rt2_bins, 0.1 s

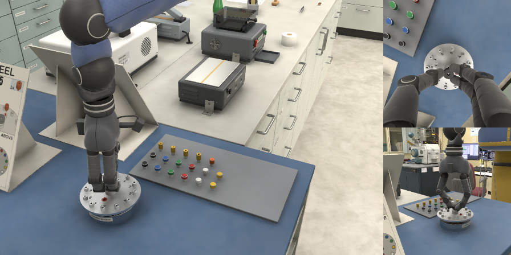R 877 86 83, 0 0 -100, -30 95 0, 11, tips 0 -18 176, 15 14 177, -15 18 178. Base. Camera 491 667 659, 27 -79 -55, -95 -32 0

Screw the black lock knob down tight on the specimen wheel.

0 127 128 128 128 128 90 255 128 128 128 128 128 128 128 128 128 128 128 128
